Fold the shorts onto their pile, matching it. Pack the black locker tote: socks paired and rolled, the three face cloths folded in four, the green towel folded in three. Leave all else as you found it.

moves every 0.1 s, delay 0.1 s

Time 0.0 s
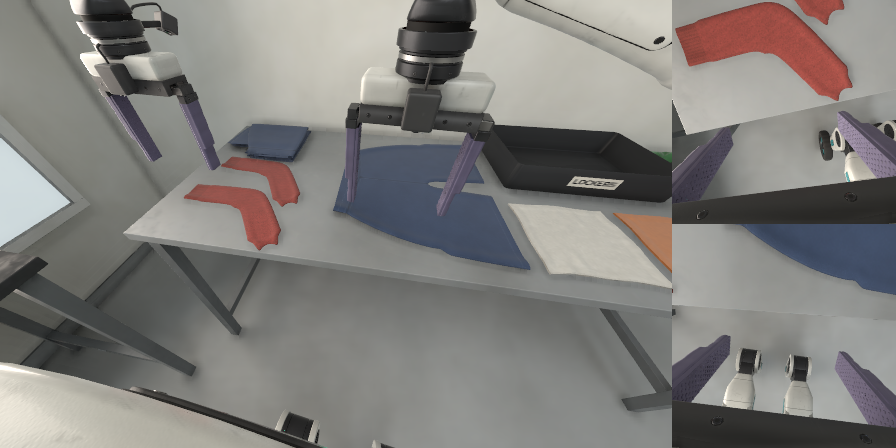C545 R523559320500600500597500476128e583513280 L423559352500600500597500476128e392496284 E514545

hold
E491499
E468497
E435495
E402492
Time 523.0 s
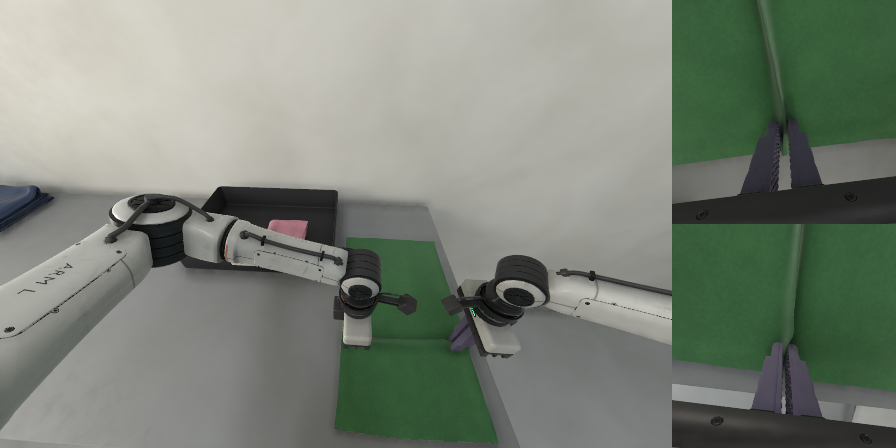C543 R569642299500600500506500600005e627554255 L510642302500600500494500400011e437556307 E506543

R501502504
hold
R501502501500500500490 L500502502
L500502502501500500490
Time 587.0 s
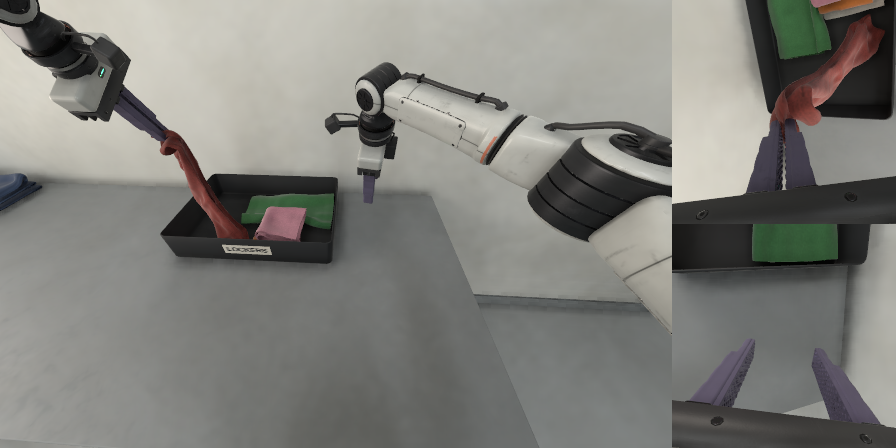C543 R523587377509594533524466591070e563532297 L401549377500583556495556417005e377526275 E506543

L503475498507500499500
L503475498508500499500
L504474498508501499500
L504475498507501499500
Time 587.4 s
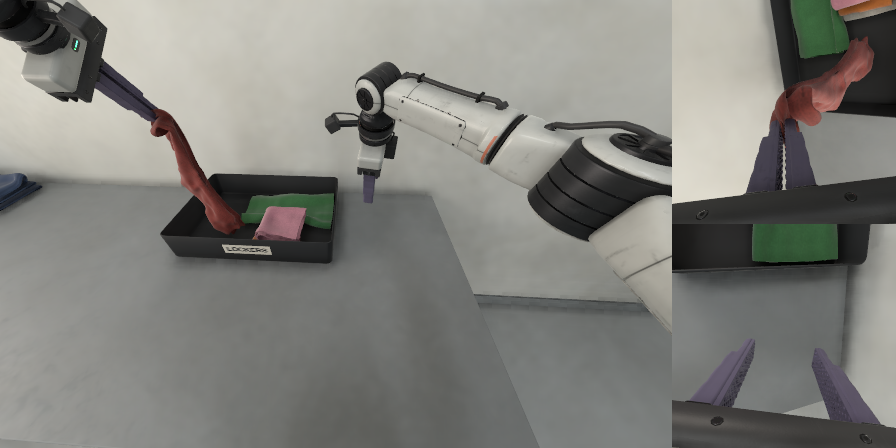C543 R523587377509594533524466591070e563532297 L402539376501577564495564424004e376525273 E506543

L503476498507500499500
L503477497507500499500
L502479497506500499500
L503481498506500499500
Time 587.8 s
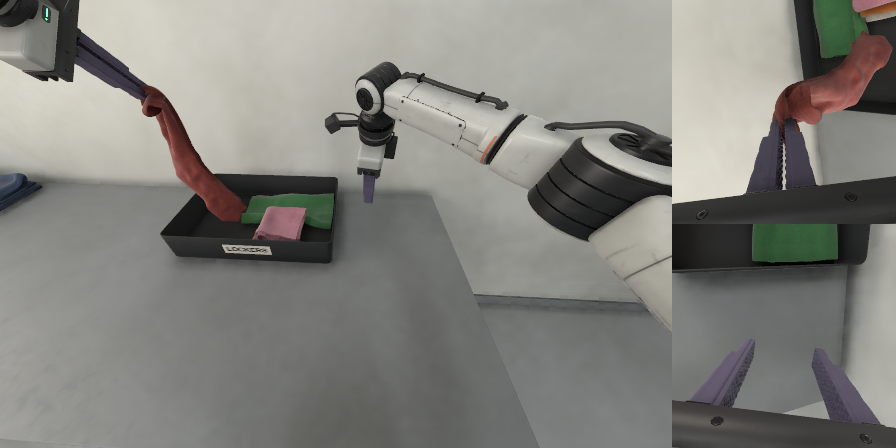C543 R523587377509594533524466591070e563532297 L404527375503568573496573432004e375524271 E506543

L503484499505500499500
L502487499504500499500
L501491499503500500500
L500494499502500500500
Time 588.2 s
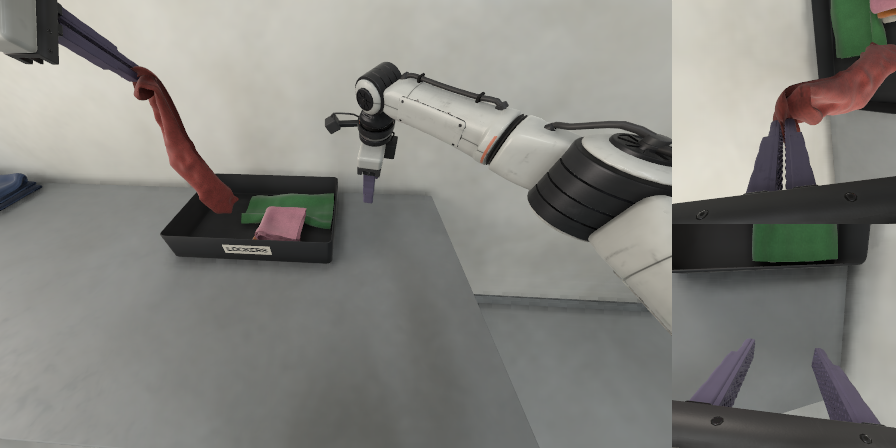C543 R523587377509594533524466591070e563532297 L405521374504563577497577437004e374524270 E506543

hold
hold
hold
hold
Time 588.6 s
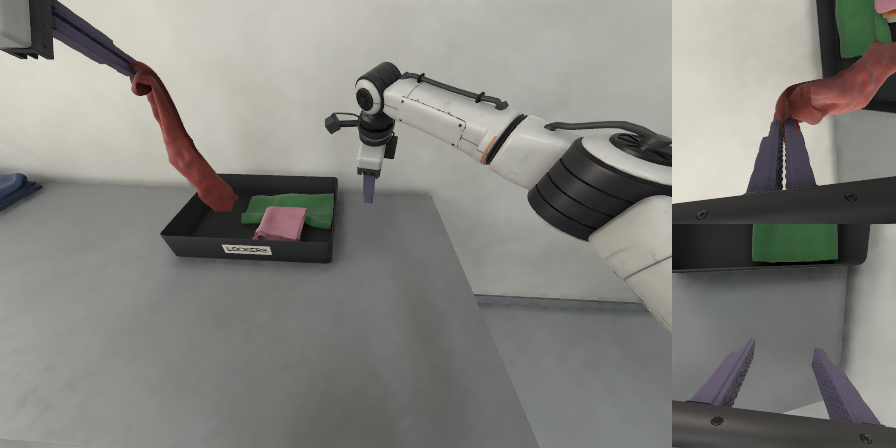C543 R523587377509594533524466591070e563532297 L405520374504563578497578437004e374524270 E506543

hold
hold
hold
hold
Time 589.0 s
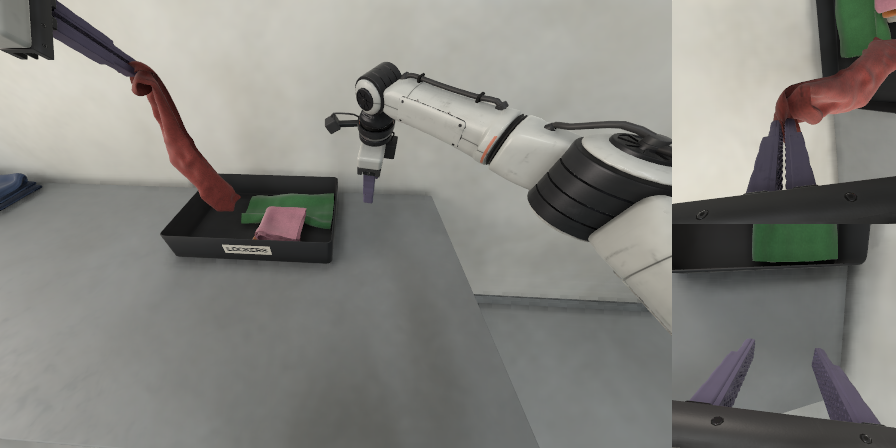C543 R523587377509594533524466591070e563532297 L405520374504563578497578437004e374524270 E506543

hold
hold
hold
hold
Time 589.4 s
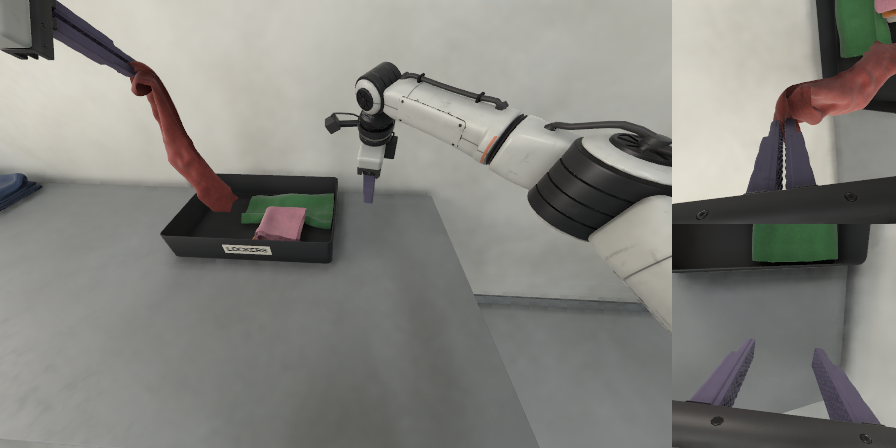C543 R523587377509594533524466591070e563532297 L405520374504563578497578437004e374524270 E506543

hold
hold
hold
hold
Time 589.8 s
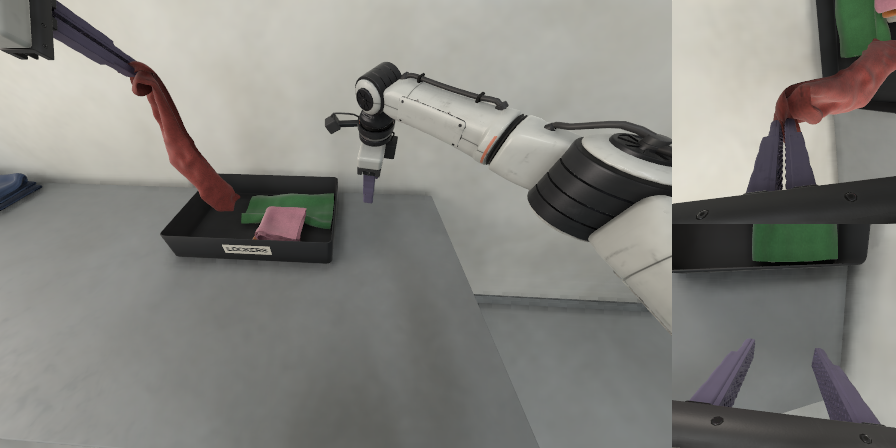C543 R523587377509594533524466591070e563532297 L405520374504563578497578437004e374524270 E506543

hold
hold
hold
hold
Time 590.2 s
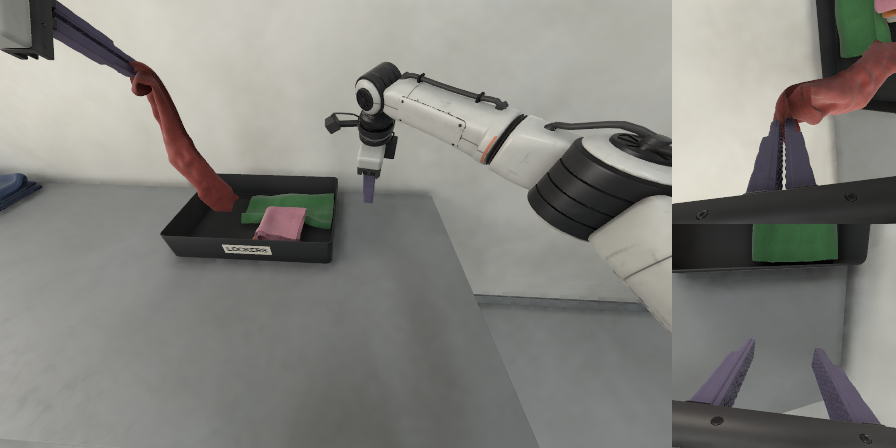C543 R523587377509594533524466591070e563532297 L405520374504563578497578437004e374524270 E506543

hold
R500500499500499500500 L501499500
R500499498500497500500 L501497499
R501498497500495500500 L502494498501501500500
R501498496500493499500 L503493498
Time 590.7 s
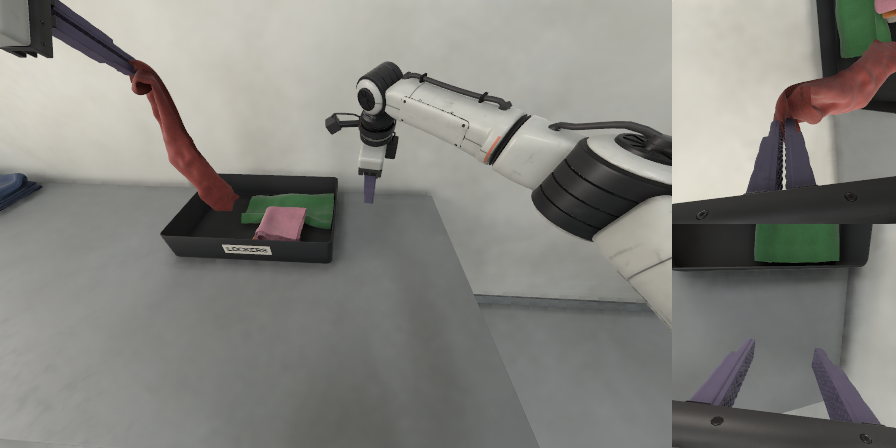C543 R523586377508594534520466592070e566532297 L405518374504562578496578438004e374523270 E506543

R501497495500492499500 L504491498501500500500
R501497494500491500500 L504489497502500500500
R502496492500489500500 L505488496502501500500
R502496491500487499500 L506487496502501500500
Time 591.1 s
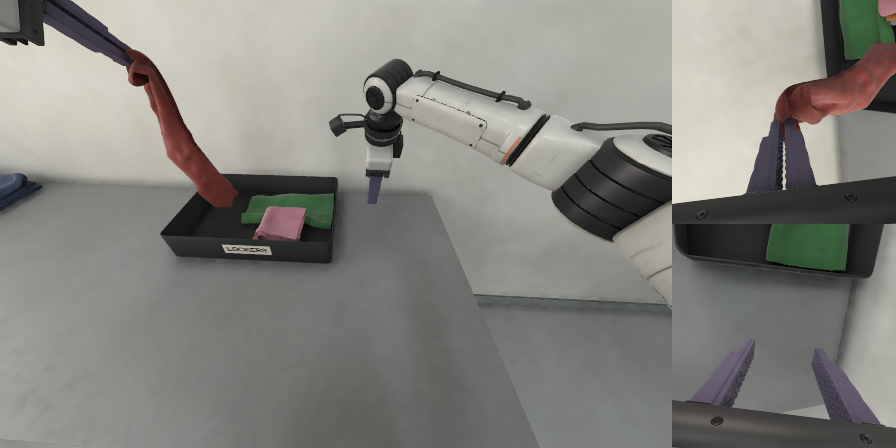C543 R523585374504594535509465593070e570532296 L407515373504561579496579439004e375522270 E506543

R502495491501486499500 L506487496e502493500
R502495490501486500500 L506488495501501501500e502493500
R502495489501487501500 L507487495502501500500e502495501
R502495488502487501503 L508488495502501500500e502495501
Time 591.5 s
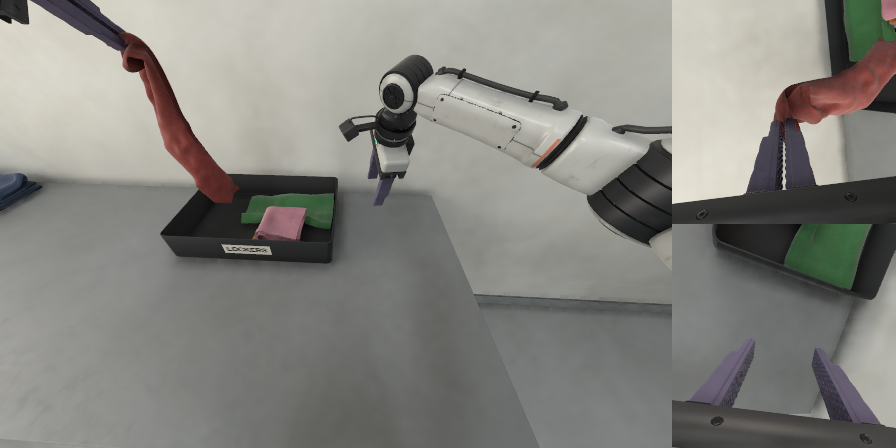C543 R524583369496593537486463592070e581532294 L410508371505559580495581441004e376519271 E506543

R502494487502487501500 L508489495e502496501
R503493487503486501500 L508491495501501500500e502495501
R503494487503486501500 L507492495
R502495487503487501500 L507494494501501500500
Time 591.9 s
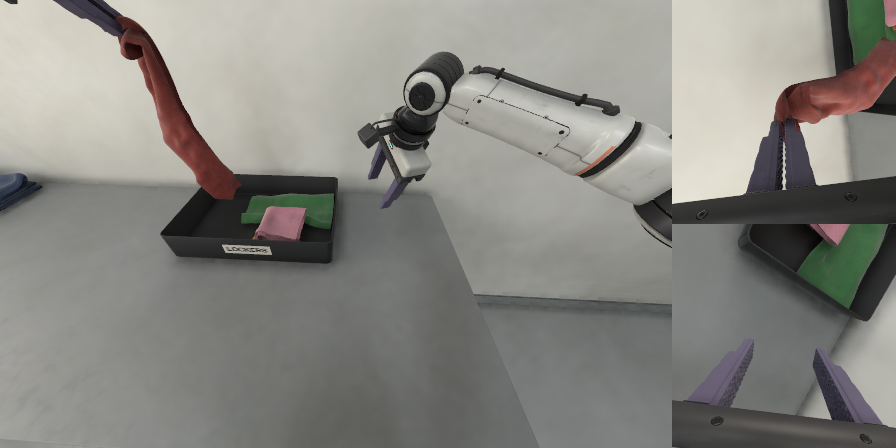C543 R525580364488591539470459586073e589533291 L413505369506558581494581442004e377518271 E506543

R501494487503487501500 L508496495
R502493486504487501500 L509497495500501500500
R502494486504487501500 L510497494
R502494487504487501503 L512496493500501500500
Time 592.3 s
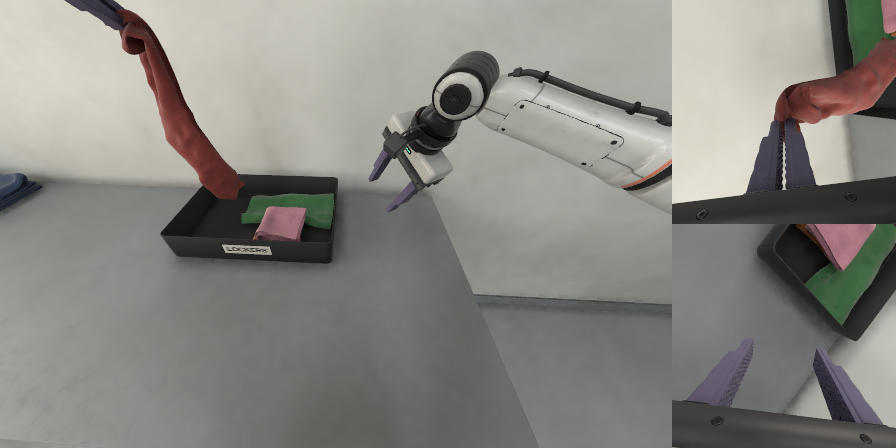C543 R526577358478588541452453574073e600535286 L417503366507558581493581442004e377517271 E506543

R502494487505487500500 L513497493500502500500
R502494487506487500500 L514497492
R501495487506487501500e517500487 L514497492
R501495488505488500500e515500488 L515498492500501500500
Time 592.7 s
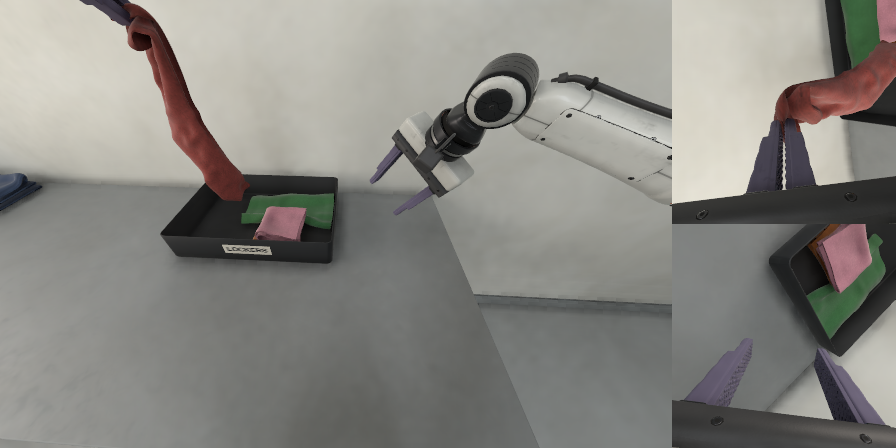C543 R527575352468584544439447559076e608536280 L424501362508558581492581442004e378515272 E506543

R501495489505488500500 L516498491
R500496489506488500500 L517498491500501500500
R500496489507488499500 L518498491500502501500
R500496490507488499503 L518498491
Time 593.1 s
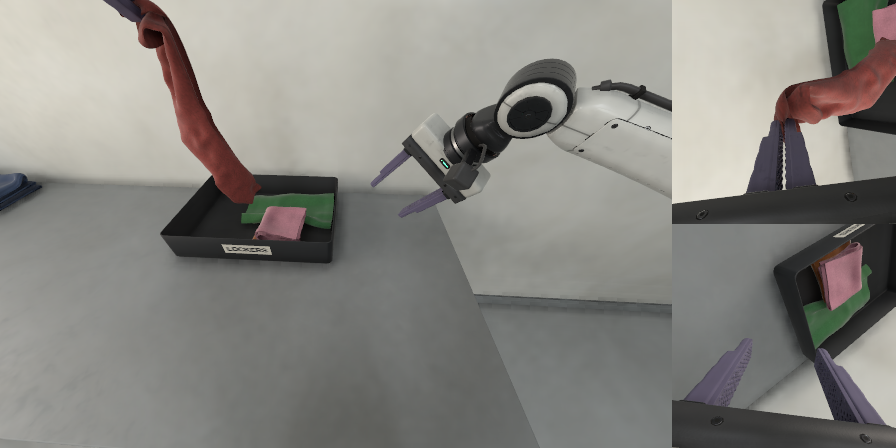C543 R527572347461580545429442541076e614537275 L431500359510558581491581443004e380513274 E506543

R499497491506488499500 L518498490
R498498492507489499500 L518498490500501499500
R498498492507489499500 L518498491500502499500e504493501
R497497491507489499500 L518498491
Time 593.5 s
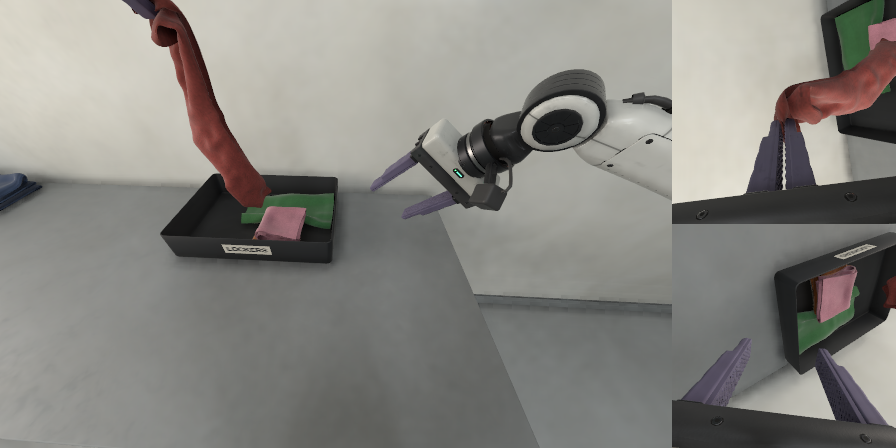C543 R527571343454576546423440522079e618539271 L439499354511558581490581443004e382511275 E506543

R497497491508489499500 L518498491501501500500
R496497491508489499500 L518498491
R495497491509489499500 L517499492500501500500
R495498491509490499500 L516499492500502500500
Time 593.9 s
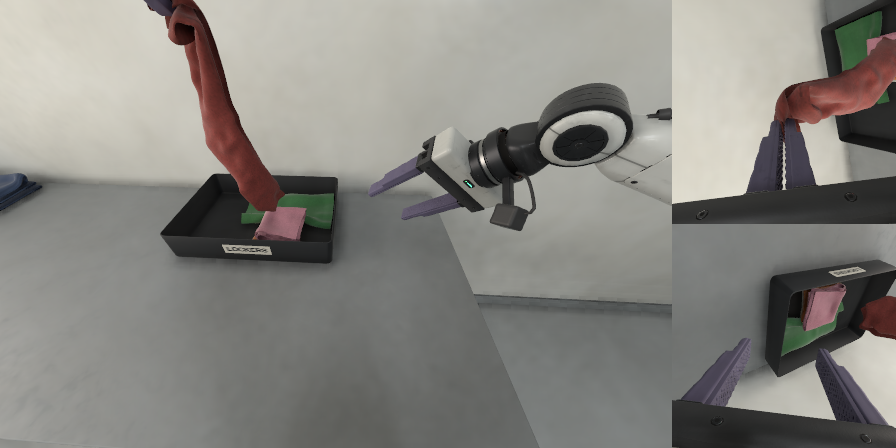C543 R525570339447571547420440500079e621541267 L447499351512558581490582443004e385508277 E506543

R495497491509490499500 L516499492
R494497491509490499503 L515499492500501500500
R493498491509490499500 L514499493
R493498492509490499500 L513499494500501500500
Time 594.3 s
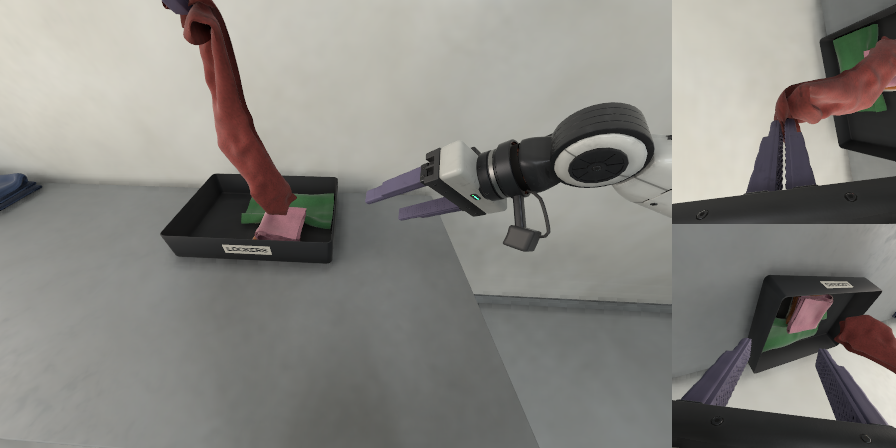C543 R523569335442566548420443482079e623543264 L453498348513558581489582443004e387507278 E506543

R493498491510490499500 L512499495
R493497491510491499500 L511500495
R493497491510491499500 L509500495501501501500
R492498492510491499500 L508499496
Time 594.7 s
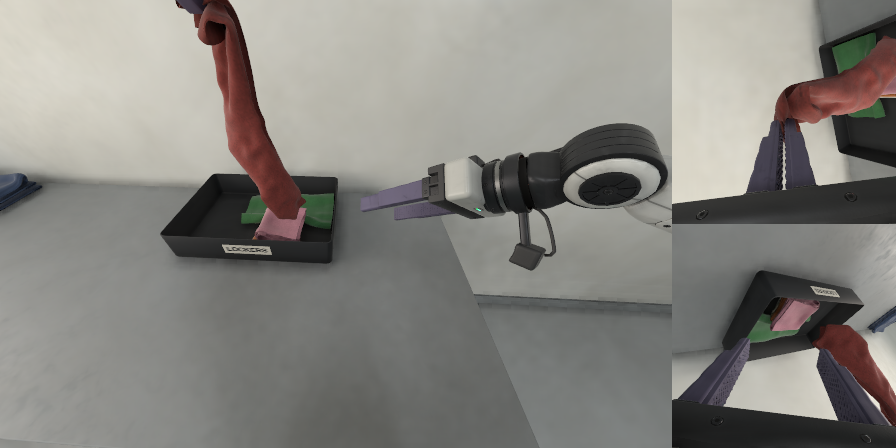C543 R519568331435558549424449460082e626545260 L459498345514557581488582444004e390504280 E506543

R492498492511492499500 L507499497500501500500
R493498492511492498500 L507500498
R493498493511492498500 L506500498
R493498493511492498500 L505500498500501500500
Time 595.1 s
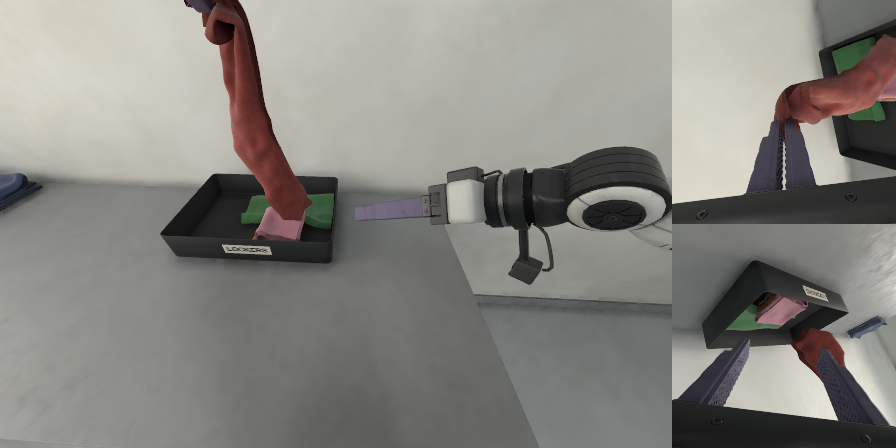C543 R516567328430551550429460442082e627546257 L462498344514558580487582444004e392503281 E506543

R493498493511492498500 L505500498e501497498
R493499493511493498503e503499495 L506500498
R493499494510493497500 L506500498501501500500
R494498495511493497500 L505500498
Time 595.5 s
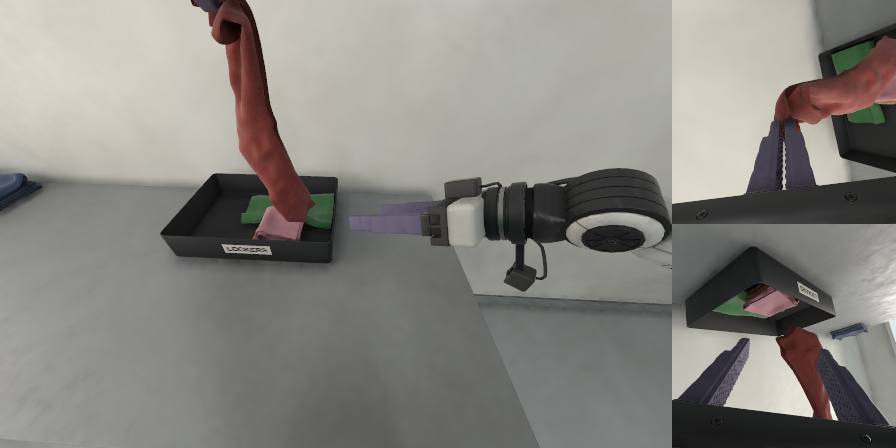C543 R513566325427546550435473429084e628547256 L464498343515557580486582444004e392502280 E506543

R494499495511493497500 L504500498
R495499495511494497500 L505500498
R496499496510495497500 L504500498
R496499497508495497500 L503500499500501501500
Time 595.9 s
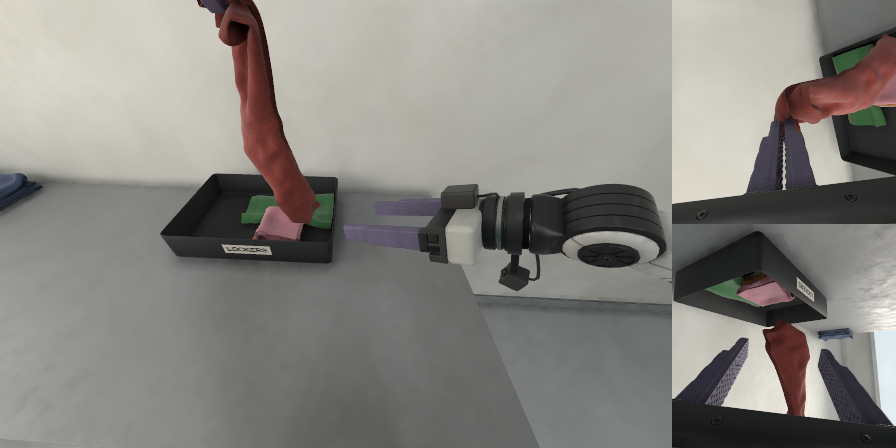C543 R511565323424541550441487421085e628547255 L466498342516557580486582444004e393502281 E506543

R497499497507496497500 L503499499
R497499498506497498500 L502499499
R498500498504498498500 L502500499
R499500499503498499500
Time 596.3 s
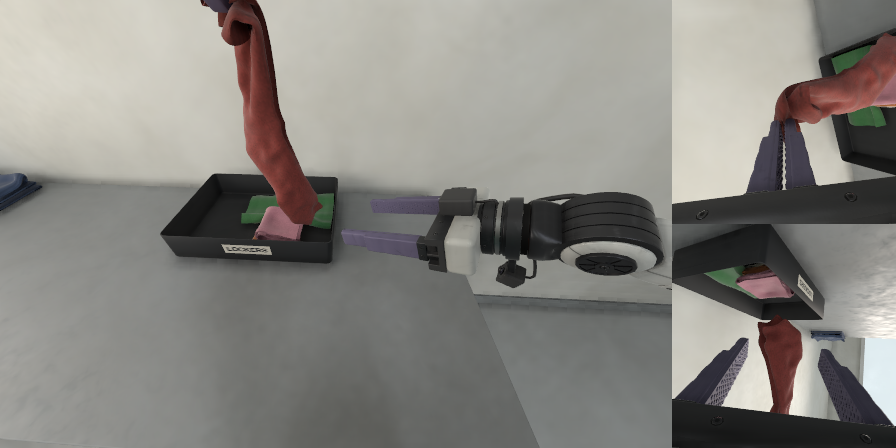C543 R509565322423539550445499416085e628548255 L467498342516557580485582444004e394501281 E506543

hold
hold
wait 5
L500500500500501500500
hold
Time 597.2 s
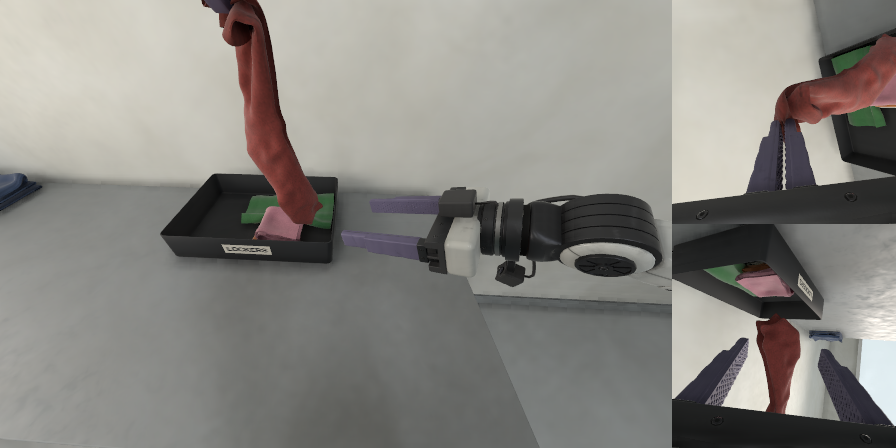C543 R509565322422539550446500416085e628548254 L467498342516558580485582444004e394501281 E506543

L501499501499503500500
L501499501499504501500
L501500502498505501500
L501500503498506501500
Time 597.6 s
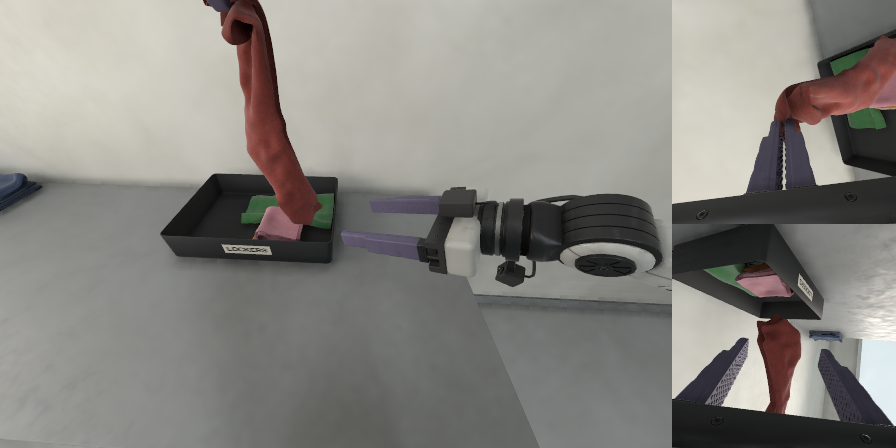C543 R509565322422539550446500416085e628548254 L468498342519559578482581444004e394502281 E506543

L501500503498507502500
L501500503498508502500
L502500503497509501500
L502500504497510501500
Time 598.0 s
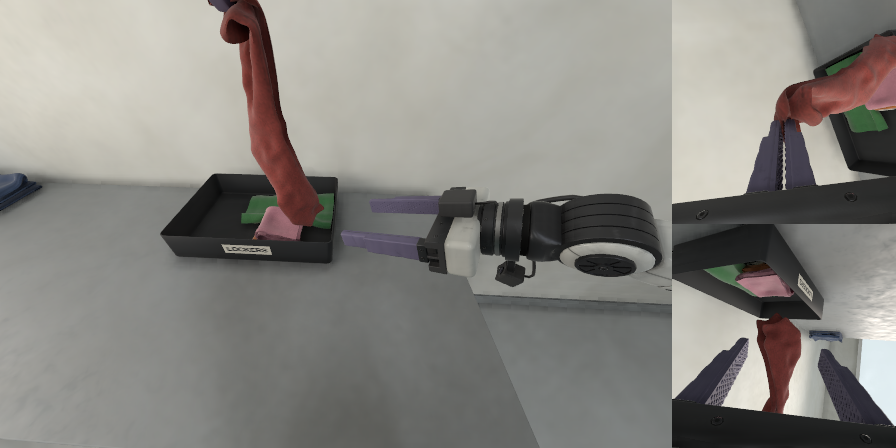C543 R509565322422539550446500416085e628548254 L468498343525562574475578443004e393503282 E506543

L502500504498511501500
L503500504498512501500
L503500504498512501500
L503500504498512501500
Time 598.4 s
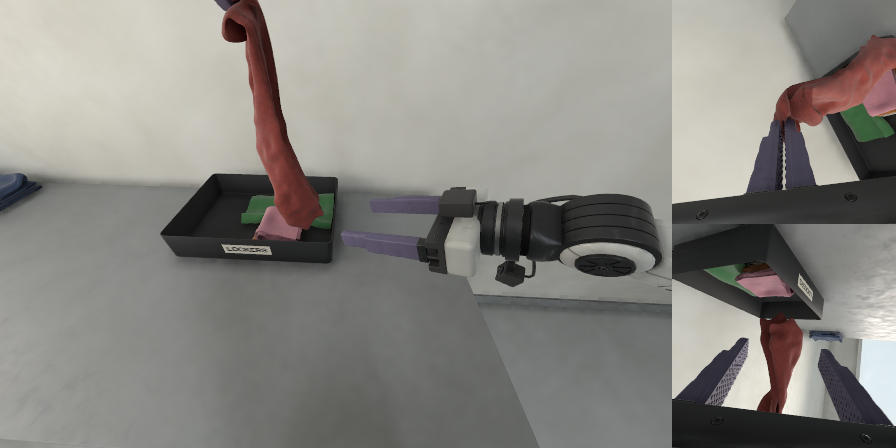C543 R509565322422539550446500416085e628548254 L469498345538566565463575445004e393506284 E506543

L503499504499513500500
L502500505499513499500
L502500505500513499500
L503500505500513499500
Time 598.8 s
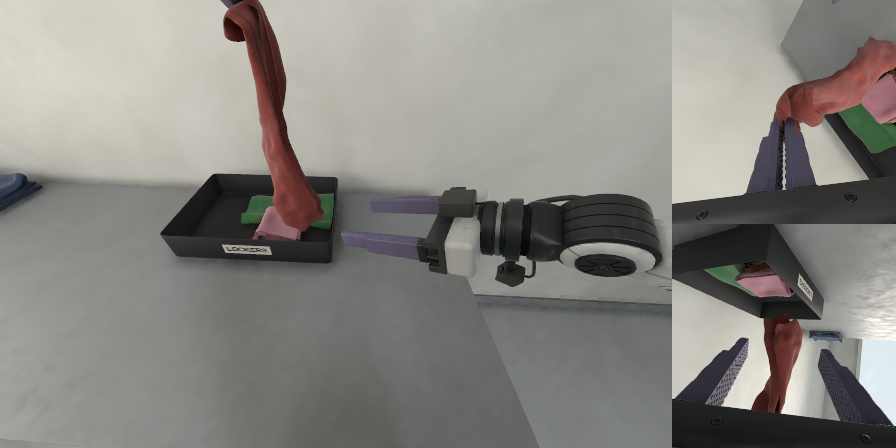C543 R509565322422539550446500416085e628548254 L470498347548567556454574451004e393508285 E506543

L503500504500512499500e501504503
L502500504501512499500e501504503
L502500504501512498500e502506504
L503500504501512497500e503506505
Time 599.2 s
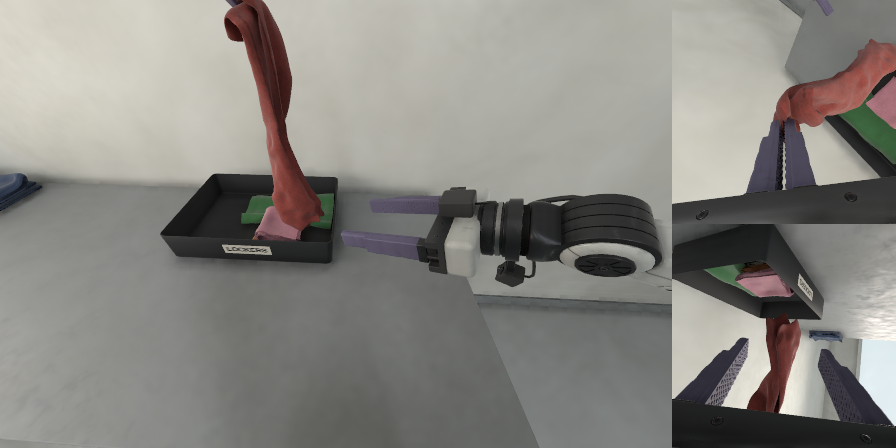C543 R509565322422539550446500416085e628548254 L471498349561566545446575463004e394511288 E506543

L503500504502511497500
L502500504502510497500
L502500504502509498500
L502500503502509498500
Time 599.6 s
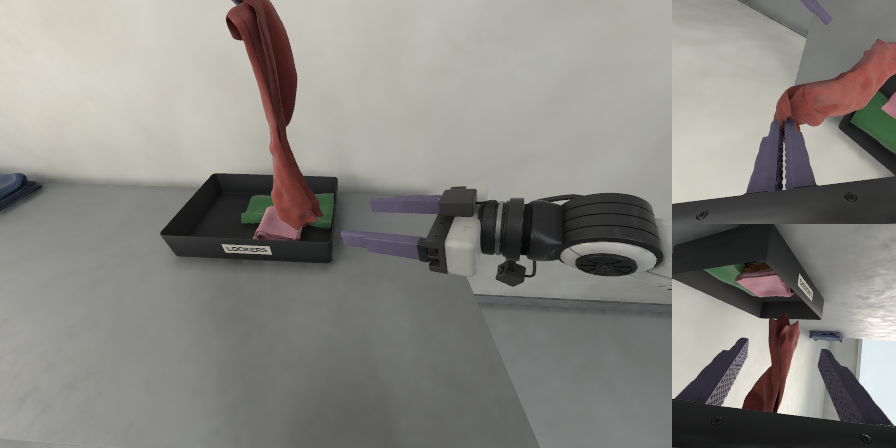C543 R509565322422539550446500416085e628548254 L472498351570562535444578473004e396514290 E506543

L502500503502508497500
L501500502502506497500
L501500502502505498500
L501499501501505499500
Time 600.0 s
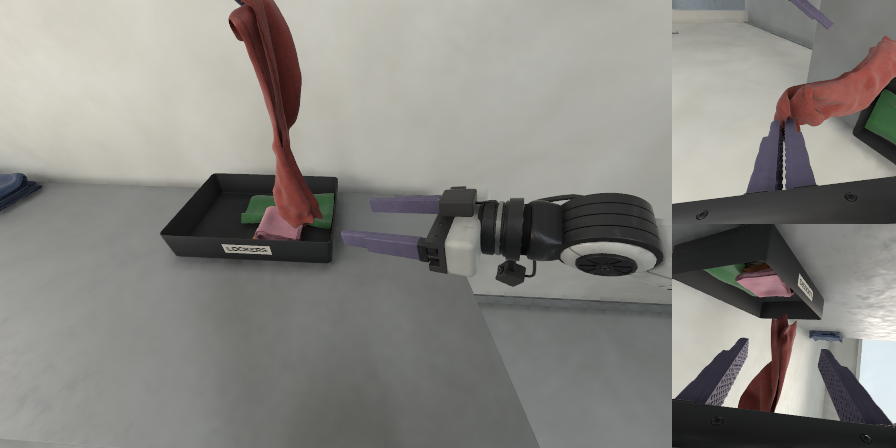C543 R509565322422539550446500416085e628548254 L473498352576559529444581482004e397516291 E506543

L501500501500503499500
L501500501501501499500
L500500500501501500500
L499500500
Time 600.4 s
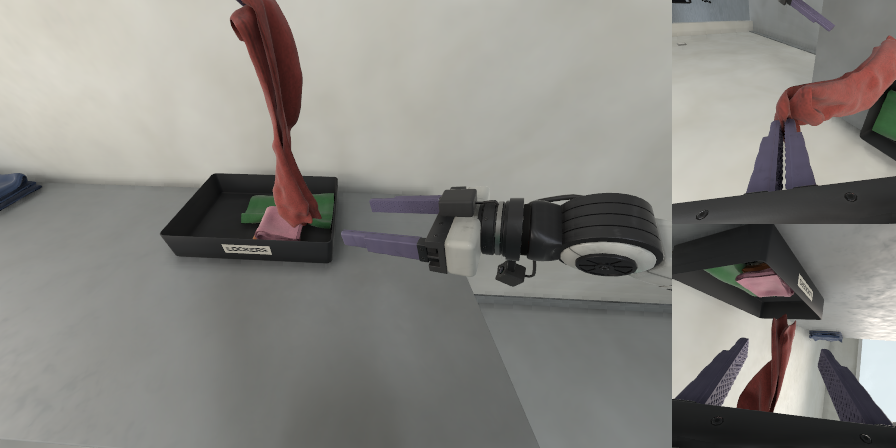C543 R509565322422539550446500416085e628548254 L473498352578557526445582485004e398516292 E506543

hold
hold
hold
hold
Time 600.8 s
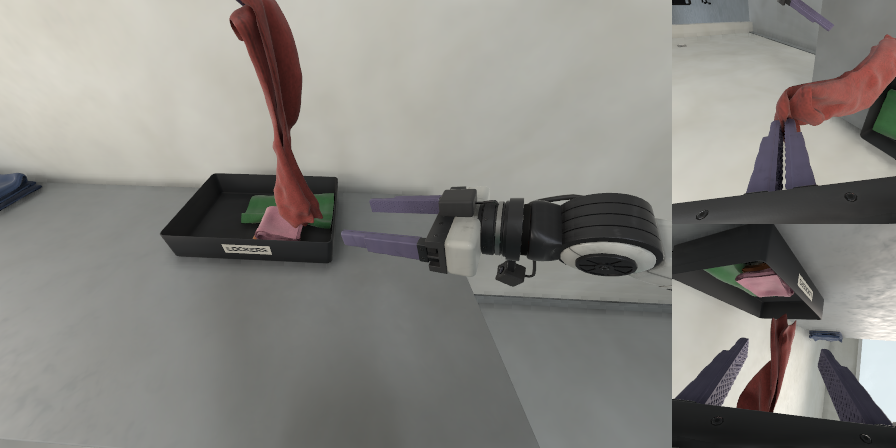C543 R509565322422539550446500416085e628548254 L473498353578557526444582485004e398516292 E506543

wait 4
R498501501
R496502503
R493502505
R490503507
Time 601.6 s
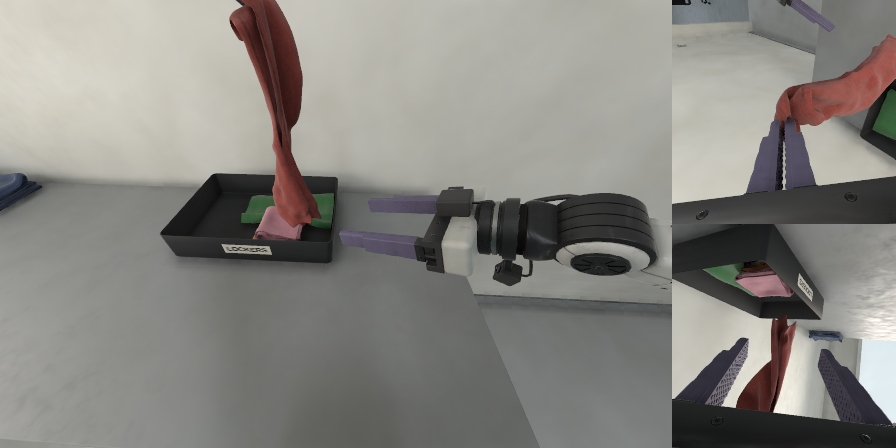C543 R508565322422539550446500416085e628548256 L473498353578557526444582485004e398516292 E506543

R487504509501499500500
R485505510
R484505511501499501500
R483505512
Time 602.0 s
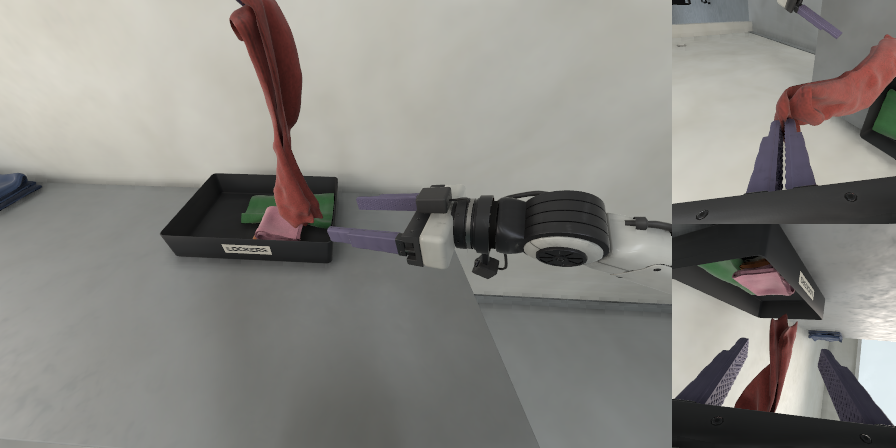C543 R502567326422538549447500415085e622551264 L473498353577558526444582485004e398516292 E506543

R483505511500499500500
R484505511500499500500
R485505510501499501500
R486505509
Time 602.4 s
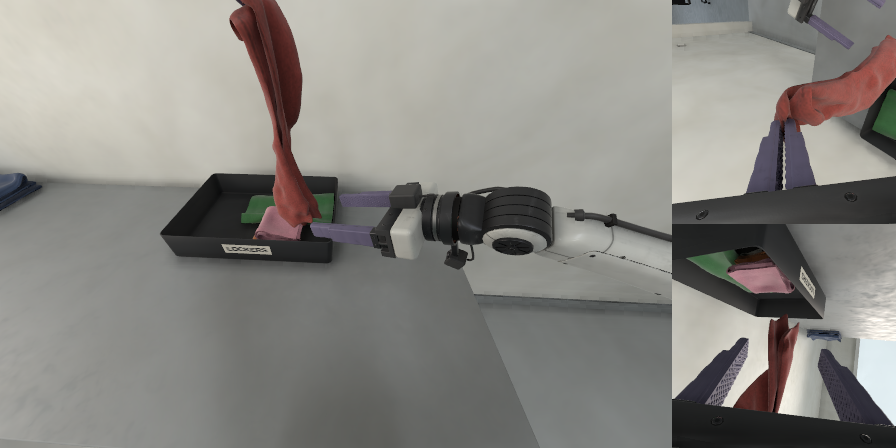C543 R495569331421537548448500414085e617553269 L473498353577558526444582485004e398516292 E506543

R487505509500499501500
R487505508500499501497
R487504508501499500500
R487505508501499500495
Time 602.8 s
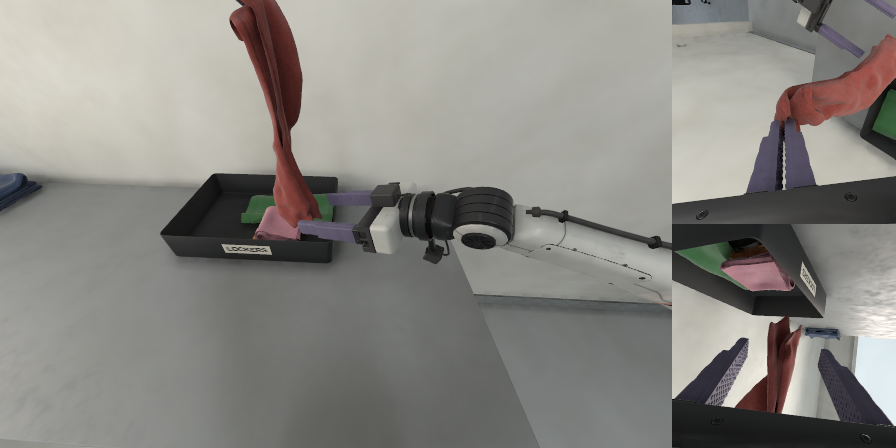C543 R488572335419536547450500413085e611556275 L473498353578558526444582485004e398516292 E506543

R486506508500499501500e489499510
R486506507500499501497e491493510
R488504507501499500500e491490510
R489505507500499500500e492490509
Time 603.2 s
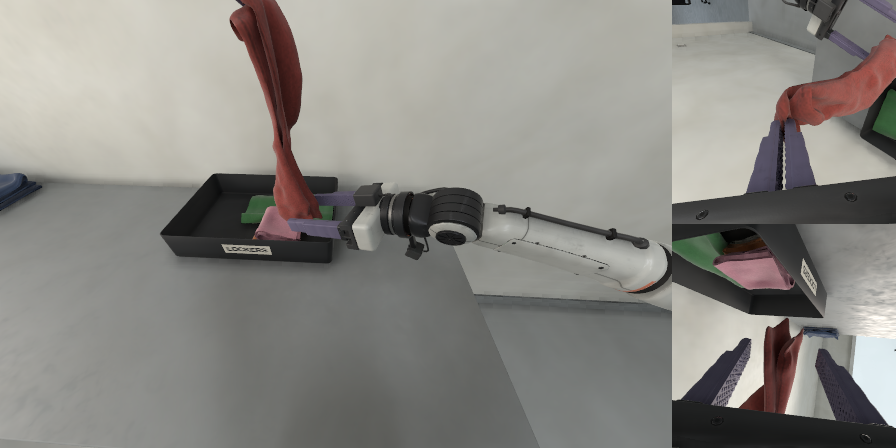C543 R482574339418535545452500412079e606554280 L473498353578558526444582485004e398516292 E506543

R490505506500499501500e492492508
R492504505500499500497
R494502503500499500500
R496500502e497495503
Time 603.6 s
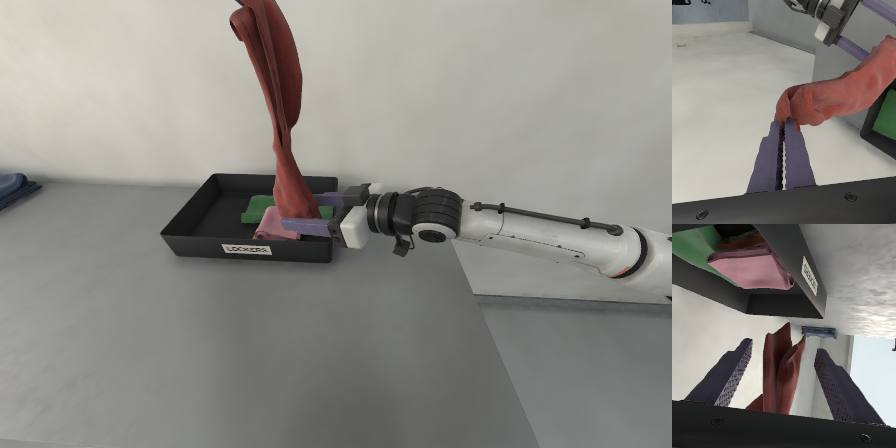C543 R478576341417535544453500412076e604551282 L473498353578557526444582485004e398516292 E506543

R499501501e498495502
hold
R500500500
R500500500500500500484
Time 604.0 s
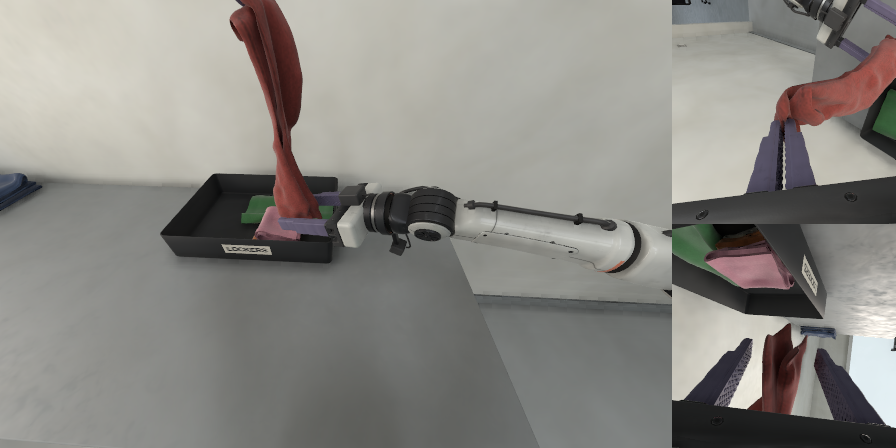C543 R477577342417535544453500412076e603550283 L473498353578557526444582485004e398516292 E506543

hold
hold
hold
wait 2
R500500500500500500484
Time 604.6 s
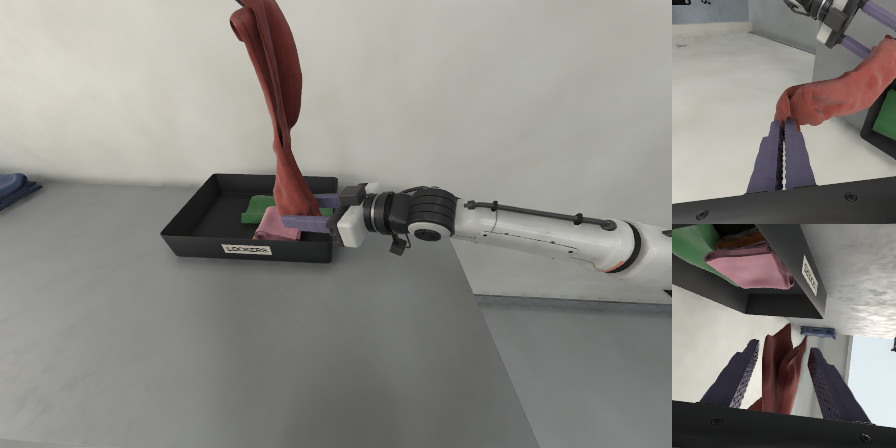C543 R477577342417535544453500412060e603550283 L473498353578557526444582485004e398516292 E506543

hold
R500500500500500500484
hold
R500500500500500500484
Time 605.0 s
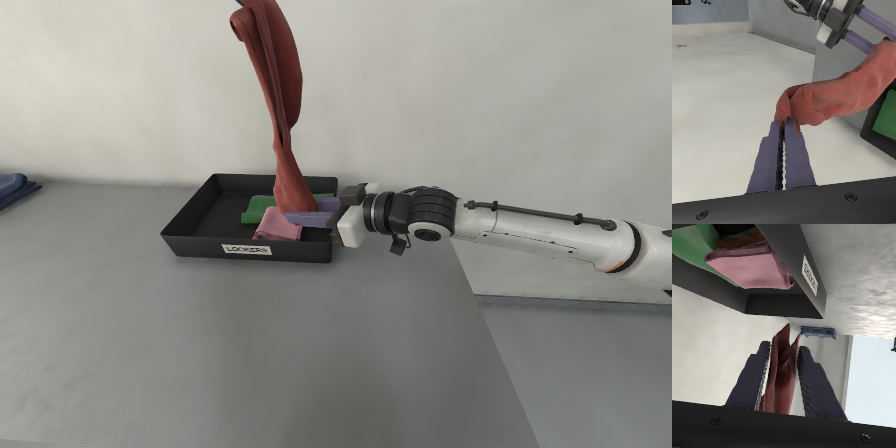C543 R477577342417535544453500412028e603550283 L473498353578557526444582485004e398516292 E506543

hold
R500499500500500500488
hold
hold
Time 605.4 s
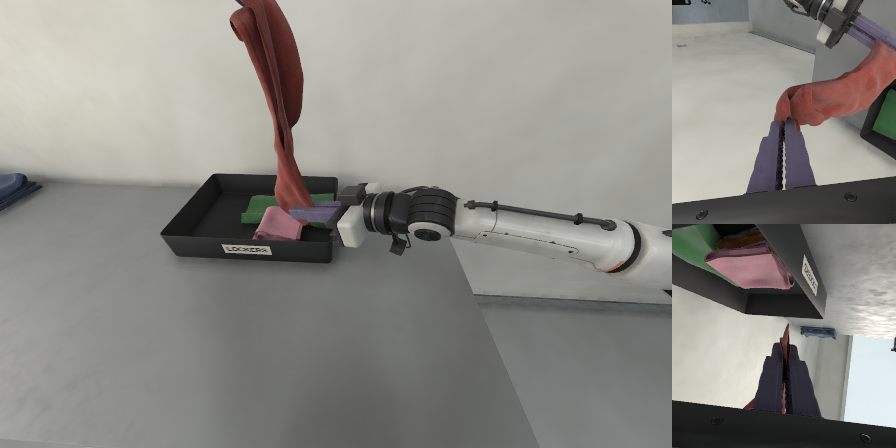C543 R477576342417535544453500412004e603550283 L473498353578557526444582485004e398516292 E506543

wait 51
L500500498
R500499500500500501500e501496500 L499499496
R500498501e500493501 L498498493
R500498501501500501500e499496501 L498498490
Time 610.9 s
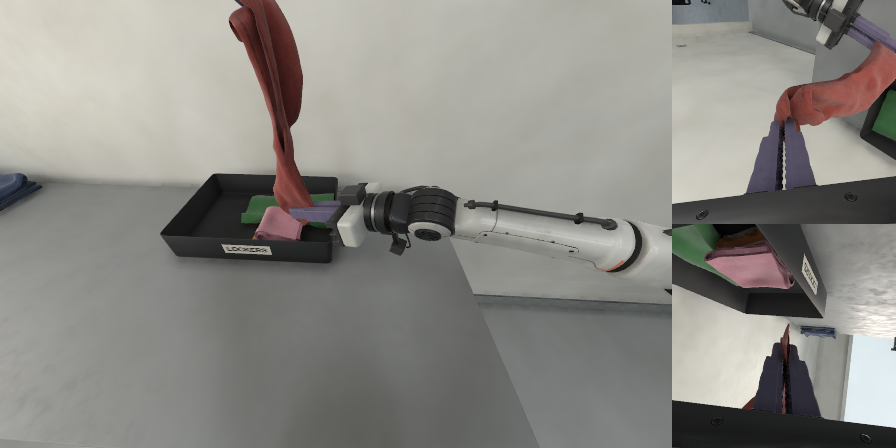C543 R477576342417534544453500412004e603548283 L473498351578557526444582485004e396516291 E506543

R499497502 L498498487
R500496502501500502500 L497497485
R500495502501500502500 L496497483
R500495503501500502500 L496498481499501499500
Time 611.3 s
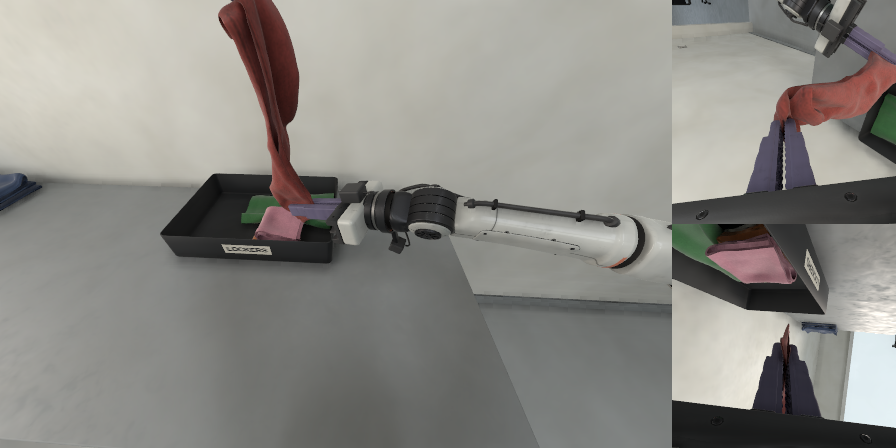C543 R477575342416532544453500412004e603548283 L472497345578557526444582485004e393517289 E506543

R500494503501500502500 L496499479e487502490
R500493503501500502500 L496500478
R500493503502501502500 L496500477
R500493504502501503500 L497501477
